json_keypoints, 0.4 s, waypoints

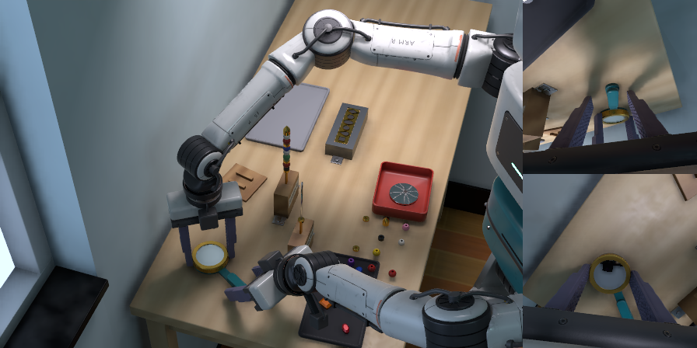R 582 -294 22, 0 0 -100, -100 7 0, 70. L 535 -208 20, 31 -59 -74, 88 47 0, 60. Base. Camera 763 709 1279, -19 -67 -72, -96 29 -2
{"right": {"points": [581.9, -293.8, 141.8, 626.3, -296.9, 21.7, 536.9, -290.6, 21.9]}, "left": {"points": [498.0, -136.6, 109.0, 570.7, -188.8, 19.6, 500.3, -226.3, 19.8]}, "base": [0.0, 0.0, 0.000]}

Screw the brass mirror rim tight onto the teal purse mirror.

{"right": {"points": [581.9, -293.4, 141.9, 621.4, -296.0, 21.8, 541.8, -290.6, 22.0]}, "left": {"points": [494.2, -127.4, 147.4, 566.4, -179.5, 57.5, 495.8, -216.6, 57.8]}, "base": [-0.5, 0.0, 0.000]}
